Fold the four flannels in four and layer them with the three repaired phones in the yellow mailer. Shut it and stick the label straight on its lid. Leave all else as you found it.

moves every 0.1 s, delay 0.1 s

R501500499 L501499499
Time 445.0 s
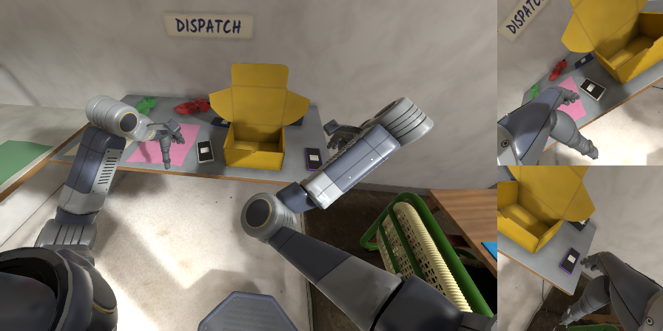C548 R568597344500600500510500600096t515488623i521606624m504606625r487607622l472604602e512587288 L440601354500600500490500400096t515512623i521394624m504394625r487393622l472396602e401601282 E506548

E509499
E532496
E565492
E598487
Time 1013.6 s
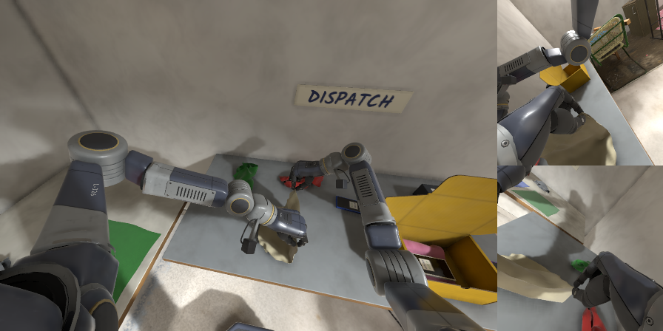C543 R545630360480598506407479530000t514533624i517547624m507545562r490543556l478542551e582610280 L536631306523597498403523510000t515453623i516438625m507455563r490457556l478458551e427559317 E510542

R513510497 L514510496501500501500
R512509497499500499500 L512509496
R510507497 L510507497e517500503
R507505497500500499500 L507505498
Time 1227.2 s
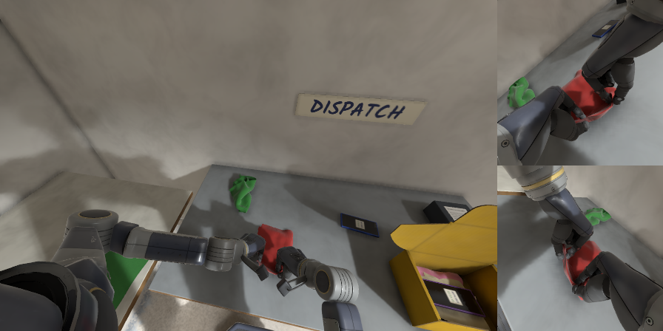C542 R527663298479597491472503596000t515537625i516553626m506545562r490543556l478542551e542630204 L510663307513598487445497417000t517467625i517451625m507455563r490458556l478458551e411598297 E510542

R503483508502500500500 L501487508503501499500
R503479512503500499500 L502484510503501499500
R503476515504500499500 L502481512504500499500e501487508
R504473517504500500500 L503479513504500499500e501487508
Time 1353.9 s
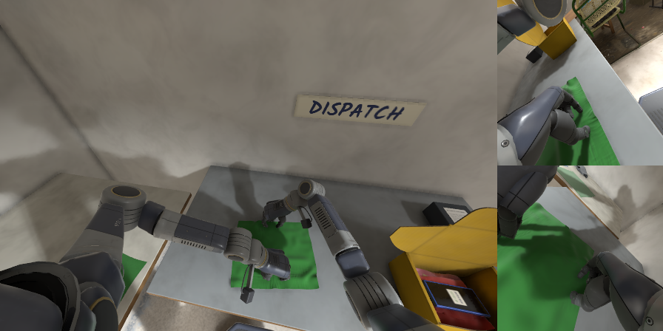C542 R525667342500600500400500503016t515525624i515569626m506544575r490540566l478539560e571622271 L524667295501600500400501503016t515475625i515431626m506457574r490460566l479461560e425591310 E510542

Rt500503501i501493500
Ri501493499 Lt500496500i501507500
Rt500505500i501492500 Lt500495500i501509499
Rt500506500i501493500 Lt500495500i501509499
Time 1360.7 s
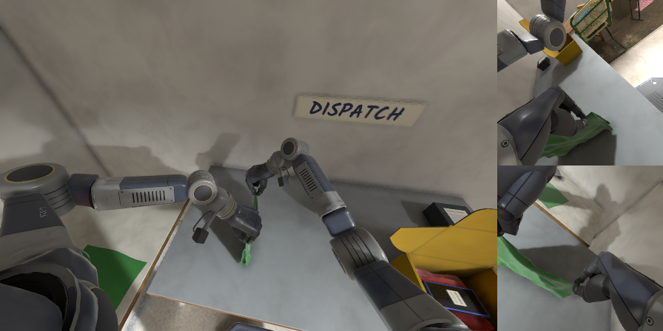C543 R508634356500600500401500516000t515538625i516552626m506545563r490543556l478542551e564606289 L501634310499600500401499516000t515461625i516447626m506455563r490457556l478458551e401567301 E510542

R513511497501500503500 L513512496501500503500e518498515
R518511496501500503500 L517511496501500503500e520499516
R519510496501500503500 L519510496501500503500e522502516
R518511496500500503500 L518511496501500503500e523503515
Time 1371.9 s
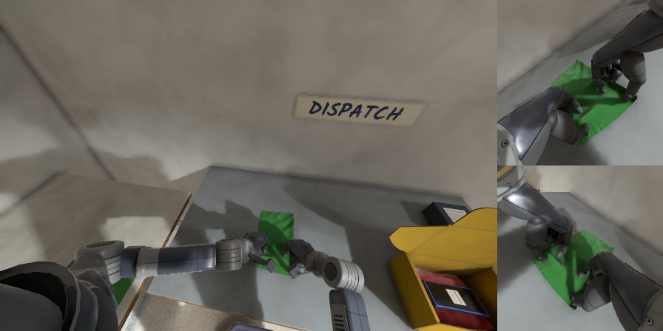C542 R536667308474597495484501599020t515522625i515571625m506543574r490540566l478539559e546633210 L514668313519598490459498409009t516469623i516434624m506456571r490460563l479461557e414613286 E510542

Rt500501500 Lt500501501i500501500m500500497l500500498
Rt500504500i500497500 Lt499500501i500501500m500500497r500499497l500499498
Rt500506500i500496500 Lt500495499i501506498m500500497
Lt500492498i501509498m500500497r500499498l500499498
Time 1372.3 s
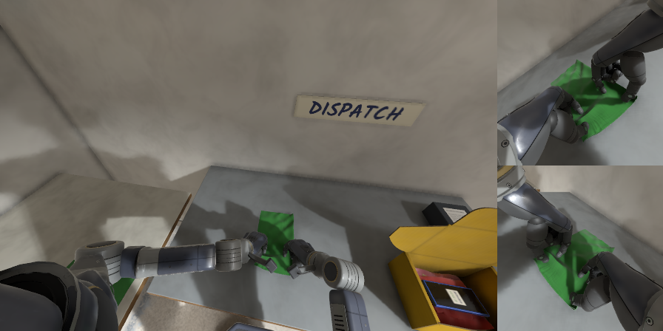C542 R536667308474597495484501599019t515523625i515570625m506543574r490540566l478539559e546633210 L514668313519598490459498409007t516468623i516435624m507456567r490460560l479460554e414613286 E510542

Rt500505500i500495500 Lt500492498i501509498m500500497r500499498l500499498
Rt500505500i500495500 Lm500499498r500499498
Rt499505500i500495500 Lt500495499i500504499m500499498r500499498l500499498
Rt499505500i500495500
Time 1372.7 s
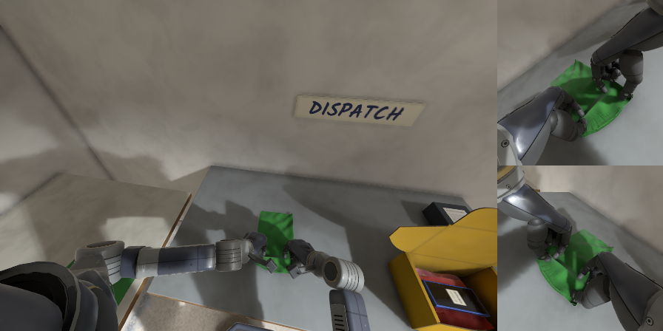C542 R536667308474597495484501599011t516529625i515566626m506543574r490540566l478539559e546633210 L513668312518598489459498409000t516461622i517444622m507455564r490458558l478459552e414613286 E510542

Rt499506500i500494500 L500500500t500496499i500503499r499499498
Rt499506500i500494500 Lt500496499i500504499
Rt499507499i500493499
Rt499507499i500493499
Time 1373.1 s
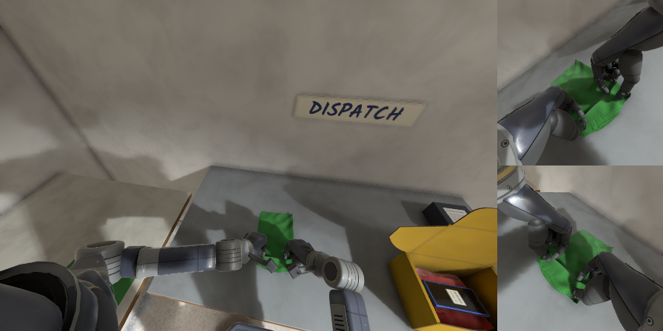C542 R535667308474596495484501599005t516533625i515563626m506543574r490540566l478539559e546633210 L513668312518598489459498409000t516460621i516444622m507455563r490458556l478458551e414613286 E510542

Rt499507499i500498499 Lt500496499r500499500
Li501504499
Rt499506500
Rt499503499 Lt500495499i501505499
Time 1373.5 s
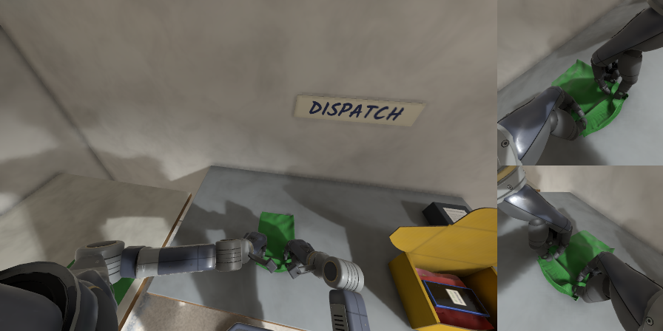C542 R535667307474596494483501599000t516538625i515561625m506544574r490540566l478539559e546633210 L513668313518598489459498409000t516460622i517444623m507455563r490457556l478458551e414613286 E510542

Rt499507498i501493499m500500499r500500499
Rt500512495i502488497m500500497r500500497l501500497
Rt500514495i502486496 Lt500494498i500506498
Rt500514495i502488496m500500497r500500497
Rm500500497r500500497l501500498 Li501506498
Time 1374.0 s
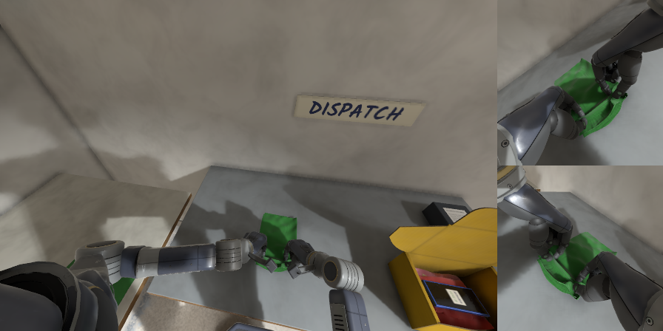C542 R535667307474596494483501599000t516541624i516556625m507544571r490540563l479539557e546633210 L513668313518598489459498409000t516460622i516444623m507455563r490457556l478458551e414613286 E510542

Rm500500497r500500497l501500498
Rm500500497r500500497l500500498
Rm500500497r500500497l500500498
Rm500500497l500500498
Rm500500497r500501497l500501498
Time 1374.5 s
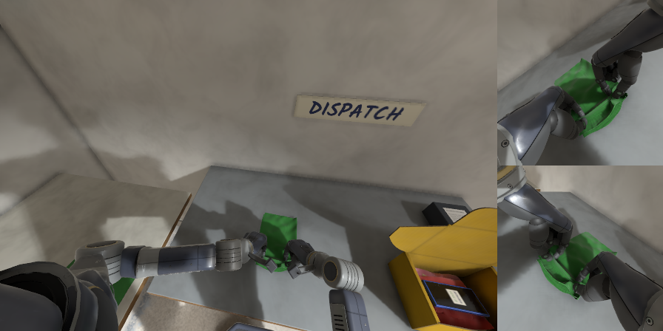C542 R535667307474596494483501599000t516541624i516556625m507544567r490540560l479539554e546633210 L513668313518598489459498409000t516460622i517444623m507455563r490457556l478458551e414613286 E510542

Rm500500497l500501498
hold
R501502499m500501498r500501499l500501499
R501498499 L500497499
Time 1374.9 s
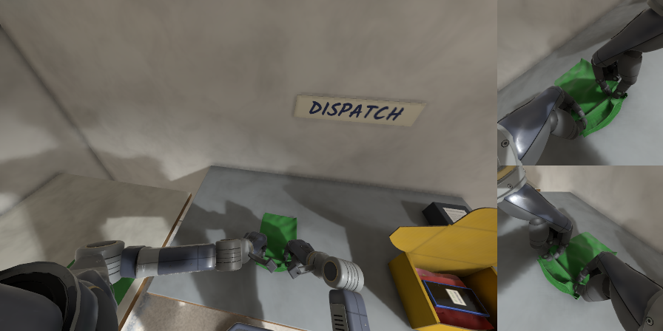C542 R535667307474596494483501599000t516541624i516556625m507544564r490541557l479540552e546633210 L513668313518598489459498409000t516460622i517444623m507455563r490457556l478458551e414613286 E510542

R501494500501500500500r499501499l500501499 L500492500501500500500
R500489501502500500500r499501499 L501487500502500500500e499496505
R500485500502500499500 L501485500503501500500
R500483501503500498500r500502499 L500484501504501500500
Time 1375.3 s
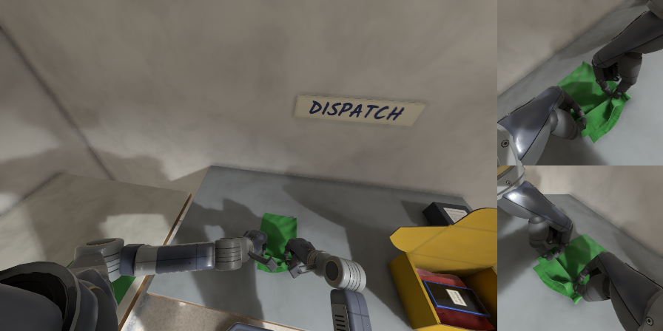C542 R535664307475597496483500599000t516541624i516556625m507545563r490542556l478542551e546633210 L513664313518598491459499409000t516460622i517444623m507455563r490457556l478458551e414612286 E510542

R500483502504499498500 L500484502504501500500
R500484503504499498500 L500484503504502500500
R499485504504499498500 L500485504504502500500
R498487504503499498500 L499487504504501500500
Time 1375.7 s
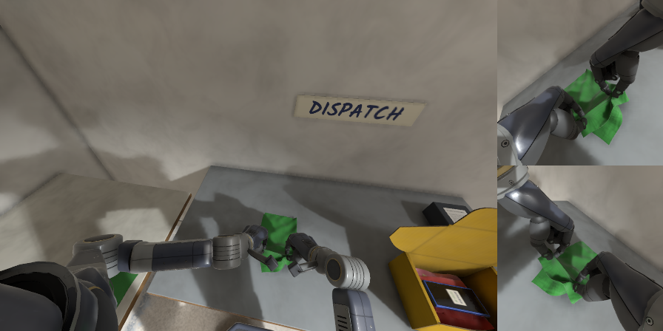C542 R535657309478597501483495598000t516541624i516556625m507545563r490543556l478542551e547634211 L513657314518598497456505410000t516460622i517444623m507455563r490457556l478458551e413610288 E510542

R499490503503500498500 L499490503503501500500
R500494502502500499500 L499494502
L500498500501500500500
hold
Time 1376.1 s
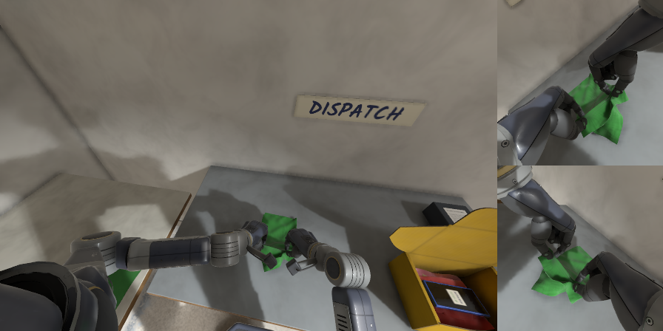C542 R535653311480598504482492598000t516541624i516556625m507545563r490543556l478542551e549634212 L513653316518598500455508411000t516460622i517444623m507455563r490457556l478458551e413609289 E510542

hold
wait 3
L501500499
hold
hold
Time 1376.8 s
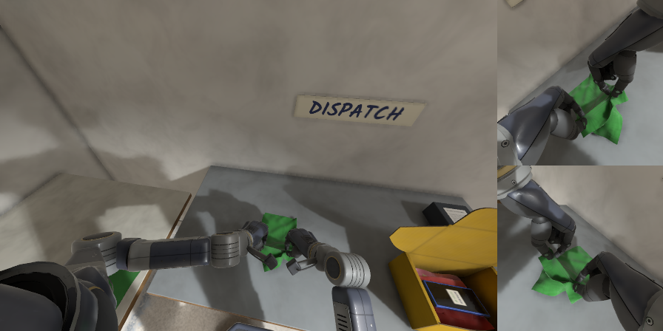C542 R535654311480598504482492598000t516541624i516556625m507545563r490543556l478542551e549634212 L513654316518598500455508411000t516460622i517444623m507455563r490457556l478458551e413609289 E510542

R500499499
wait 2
R500503497499500501500 L500504498499500500500
R501508495498501502500 L500508496497499500500
R501511494497501502500 L501511496496498499500
R501512494496501502500 L501512497496498499500e501503499
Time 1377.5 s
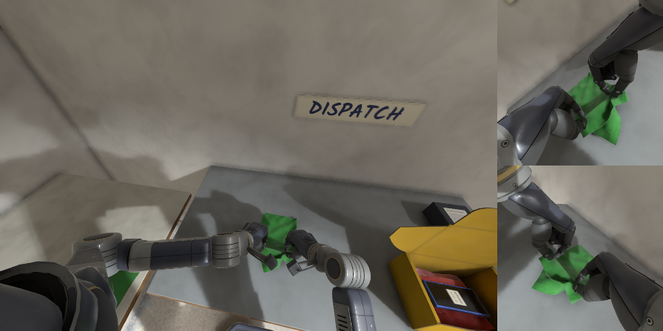C542 R535656310478597502483494598000t516541624i516556625m507545563r490543556l478542551e548634211 L513656315518598497456506410000t516460622i517444623m507455563r490457556l478458551e413611288 E510542

R500514495496501502500 L501513498497498500500e502502500
R500514496497500502500 L501512498497499500500
R500514496498500501500 L501511499
R500514496 L500510500499500500500
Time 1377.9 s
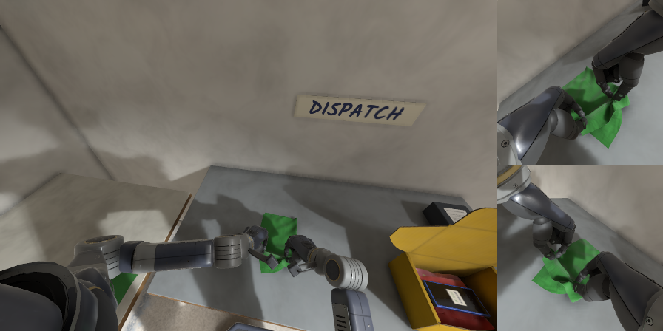C542 R535662308475597497483499599000t516541624i516556625m507545563r490543556l478542551e546633209 L514662314519598493458501409000t516460622i517444623m507455563r490457556l478458551e414611287 E510542

R500512498499500500500e494499498 L501508500499500500500
R500510499e496500500 L501506500
R500505499
R500502499
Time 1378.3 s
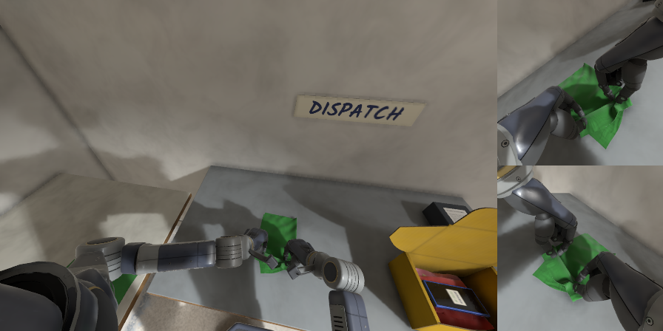C542 R535667307475597495484500599000t516541624i516556625m507545563r490543556l478542551e545633209 L514665315519598492458500409000t516460622i517444623m507455563r490457556l478458551e414612287 E510542

L500500500
hold
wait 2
Lt500501500i499500500m500500502r500501501l500501501
Lt499514502i498488502m500501507r500502504l501503503
